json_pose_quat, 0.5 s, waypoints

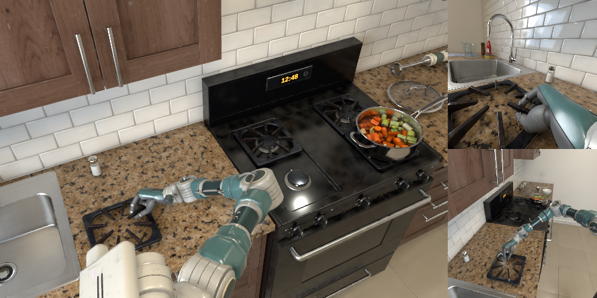R 497 -439 16, 31 54 -78, 95 -10 31, 0, tips 18 44 123, 23 56 125, 4 42 119, -10 44 58, -21 39 54. Base. Camera -160 188 1166, 33 -64 -70, -89 -45 0
{"arm": {"position": [0.497, -0.439, 0.016], "rotation": [0.086, -0.669, -0.666, -0.318], "gripper": 0.000, "thumb": [0.018, 0.044, 0.123], "index": [0.023, 0.056, 0.125], "middle": [0.004, 0.042, 0.119], "ring": [-0.010, 0.044, 0.058], "little": [-0.021, 0.039, 0.054]}, "base": [0.000, 0.000, 0.000]}

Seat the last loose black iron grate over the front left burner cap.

{"arm": {"position": [0.496, -0.439, 0.027], "rotation": [0.093, -0.669, -0.661, -0.329], "thumb": [0.018, 0.078, 0.102], "index": [0.019, 0.034, 0.114], "middle": [0.005, 0.042, 0.119], "ring": [-0.010, 0.043, 0.056], "little": [-0.022, 0.041, 0.051]}, "base": [0.000, 0.000, -0.001]}
